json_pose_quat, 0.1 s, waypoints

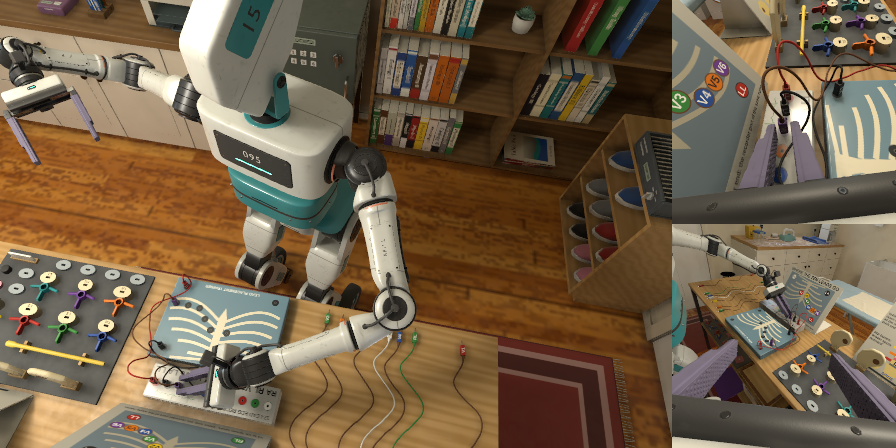R 309 -432 352, 42 79 -44, 88 -47 0, 128. L 598 57 68, 36 -67 -65, -88 -47 0, 20. Base. Camera 639 459 1145, -48 -24 -84, -47 88 2
{"right": {"position": [0.309, -0.432, 0.352], "rotation": [0.273, -0.727, -0.437, -0.453], "gripper": 0.128}, "left": {"position": [0.598, 0.057, 0.068], "rotation": [0.215, 0.778, -0.467, 0.361], "gripper": 0.020}, "base": [0.000, 0.000, 0.000]}

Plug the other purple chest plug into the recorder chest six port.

{"right": {"position": [0.309, -0.431, 0.353]}, "left": {"position": [0.593, 0.066, 0.077], "rotation": [0.216, 0.780, -0.466, 0.356]}}
